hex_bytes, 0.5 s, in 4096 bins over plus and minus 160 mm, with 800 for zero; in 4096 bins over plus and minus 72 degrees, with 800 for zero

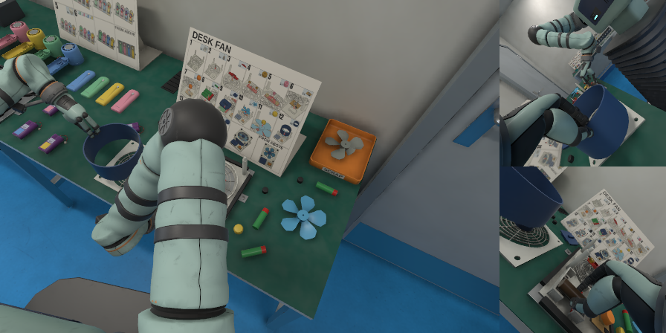R -182 690 308, 8 99 15, 46 -17 87, 4, tips 13 27 104, 14 52 105, 5 37 54. L -413 626 504, 25 96 -13, -85 29 45, 0, tips 13 -33 104, 18 -42 105, 3 -43 105. Base. Camera 738, 4 84 55, 100 -4 0

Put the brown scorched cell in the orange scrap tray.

7EC8307988017FE807FFF800800800800800800800800800800800800800800800FFF800800800800800800800800800800800800
